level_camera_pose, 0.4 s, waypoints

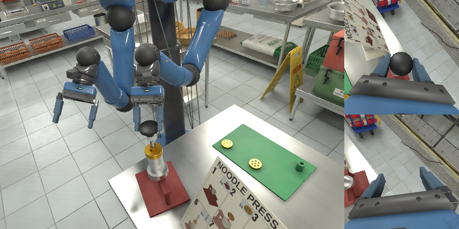R -356 444 535, -20 62 -76, -93 -35 -4, 94. L -110 450 493, -4 72 -70, -100 0 5, 58. Base. Camera 780, -6 63 77, 100 9 0
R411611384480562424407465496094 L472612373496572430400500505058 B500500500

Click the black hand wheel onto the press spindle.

L473612373496572430400500505086
